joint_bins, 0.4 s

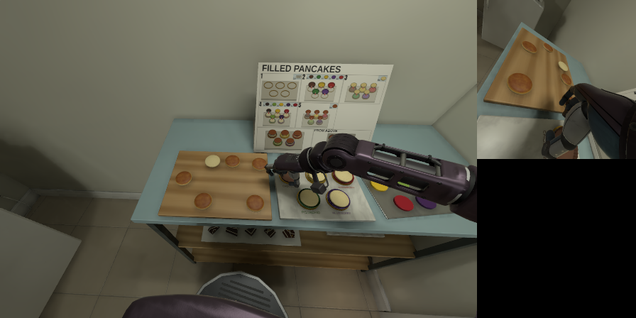R joints 84 43 -97 114 83 -45 -2, 436 -22 51, 0 0 -100, 29 96 0, 32, tips 12 9 91, 13 70 91, 5 36 62, -8 34 54, -18 33 48. Torso joints 642. Base. Camera 125 19 507, 61 18 -78, 28 -96 0

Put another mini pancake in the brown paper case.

127 68 132 95 106 121 170 101 128 128 128 128 128 128 128 128 128 128 128 129 128 128 128 127 128 128 128
